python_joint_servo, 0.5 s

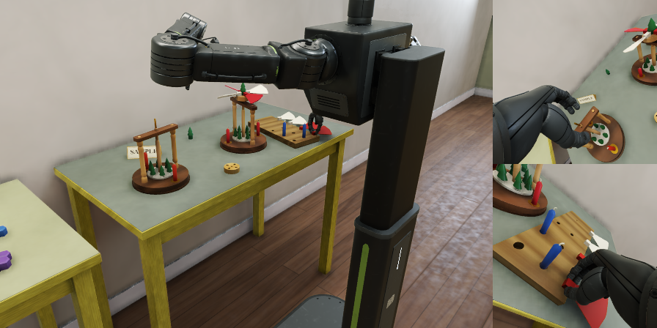R joints 27 78 -70 111 17 -37 82, 416 -370 890, 0 6 -100, 99 -17 -1, 10, tips 13 27 104, 20 50 105, 6 50 105, -8 34 49, -18 33 45. L joints 106 70 -97 122 73 -68 47, 496 249 1197, 0 0 -100, -99 16 0, 40, tips 13 -13 104, 20 -65 105, 6 -66 106, -9 -34 55, -18 -33 50. Torso joints 855. Base. Camera -509 995 1521, 63 -64 -44, -72 -70 0
right.servo_j([0.474, 1.369, -1.224, 1.935, 0.289, -0.639, 1.427])
right.gripper.move(0.010)
right.move_thumb(0.013, 0.027, 0.104)
right.move_index(0.020, 0.050, 0.105)
right.move_middle(0.006, 0.050, 0.105)
right.move_ring(-0.008, 0.034, 0.049)
right.move_little(-0.018, 0.033, 0.045)
left.servo_j([1.852, 1.219, -1.688, 2.128, 1.270, -1.180, 0.829])
left.gripper.move(0.040)
left.move_thumb(0.013, -0.013, 0.104)
left.move_index(0.020, -0.065, 0.105)
left.move_middle(0.006, -0.066, 0.106)
left.move_ring(-0.009, -0.034, 0.055)
left.move_little(-0.018, -0.033, 0.050)
torso.move(0.855)
base.move(0.000, 0.000, 0.000)

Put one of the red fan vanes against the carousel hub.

right.servo_j([0.497, 1.410, -1.214, 1.986, 0.341, -0.661, 1.398])
right.gripper.move(0.000)
right.move_thumb(0.014, 0.040, 0.100)
right.move_index(0.019, 0.043, 0.103)
right.move_middle(0.005, 0.044, 0.102)
right.move_ring(-0.009, 0.035, 0.047)
right.move_little(-0.018, 0.035, 0.043)
left.servo_j([1.852, 1.220, -1.688, 2.130, 1.270, -1.180, 0.829])
left.move_thumb(0.013, -0.012, 0.104)
left.move_ring(-0.009, -0.034, 0.054)
